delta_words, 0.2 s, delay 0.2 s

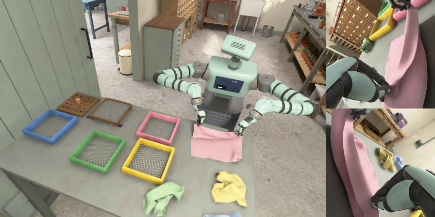R 246 761 805, -5 98 -17, 36 -14 -92, 0, tips 9 35 105, 15 38 104, 4 44 106. L 463 761 730, -6 98 -16, 85 14 51, 0, tips 16 -40 103, 17 -48 105, 4 -33 101. Base. Camera 858, 3 63 77, 100 -4 0

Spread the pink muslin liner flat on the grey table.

R right 9 down 30 away 27 tipaway 3 tipright 1t505519492i501491496m499493496 L right 10 down 30 away 27 tipaway 3 tipright 1t501473484i499521490m500503498 B500500500
